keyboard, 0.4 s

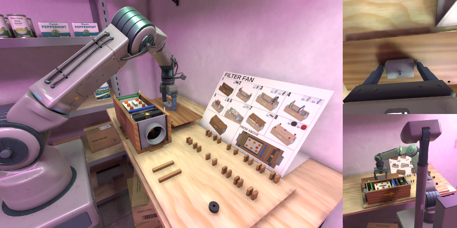R -23 323 799, 0 100 0, 49 0 -87, 94. Base. Camera 416, -2 42 91, 100 4 0

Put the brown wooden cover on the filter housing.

> x40
